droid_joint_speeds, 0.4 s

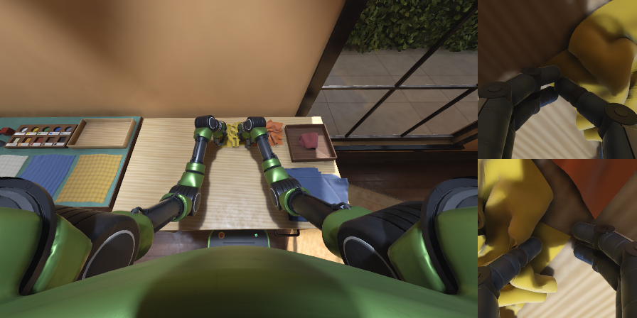R joints -16 23 72 18 -61 150, 637 -36 818, -2 -2 -100, -74 -67 3, 29, tips 0 -24 145, 12 23 147, -12 23 147. L joints -8 19 82 23 -67 144, 629 103 838, 0 0 -100, 74 -67 0, 0, tips 0 6 145, 12 -5 146, -12 -5 146. Torso joints 638. Base. Head 0 62. Camera 98 0 1625, 47 0 -88, 0 -100 0

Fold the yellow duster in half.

[0.00, 0.00, 0.00, 0.00, 0.00, 0.00, 0.75, 0.000, 0.000, 0.000, 0.000, 0.000, 0.000, 0.000, 0.000, 0.000, 0.00, 0.00, 0.00, 0.00, 0.00, 0.00, 0.90, 0.000, 0.013, 0.001, 0.000, -0.012, 0.001, 0.000, -0.012, 0.001, 0.000, 0.000, 0.000, 0.000, 0.00, 0.00]
